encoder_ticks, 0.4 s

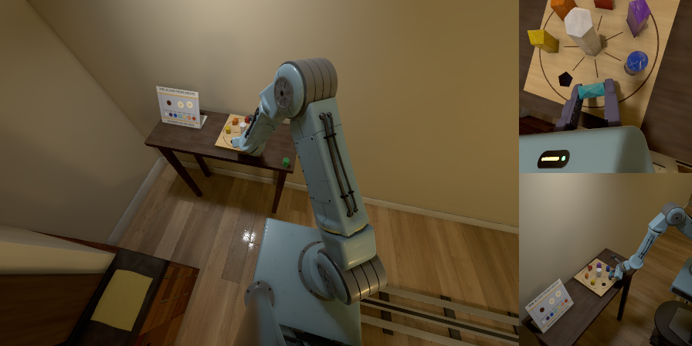R joints -33 48 13 113 -150 37 -39, 530 373 63, 66 28 -70, 40 -92 1, 31. Torso joints 508. Camera 5 200 698, 48 11 -87, 23 -97 0
1667,2589,2192,3335,345,2473,1606,31,508

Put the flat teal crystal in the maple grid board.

1675,2612,2201,3335,308,2501,1621,22,508
